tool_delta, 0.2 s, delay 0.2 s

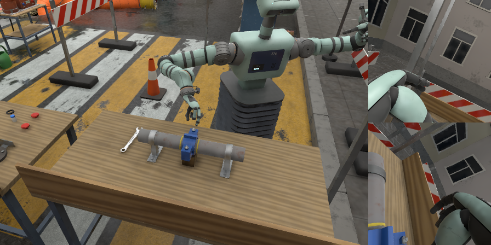R 37 717 925, -12 91 -39, 45 -30 -84, 45, tips 13 0 101, 13 79 102, 5 37 62. L 729 410 1136, -91 28 -31, -29 10 95, 81, tips 13 10 103, 18 -89 104, 3 -89 105. Base. Camera 1760, 0 61 79, 100 0 0

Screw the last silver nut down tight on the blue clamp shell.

done
